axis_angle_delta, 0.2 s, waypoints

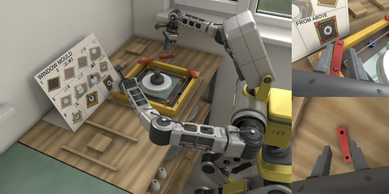R 526 -513 841, 19 12 -98, 53 -85 0, 35. L 642 -80 885, 50 -69 -52, -81 -59 0, 29. Base. Camera 162 992 1773, 24 -73 -64, -95 -30 -2

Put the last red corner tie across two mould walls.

right position: -0.3 -0.9 -1.0; rotation: -0.51 0.84 -0.17 2.7
left rotation: 0.94 0.14 -0.32 0.1
base: 0.0 0.0 0.0
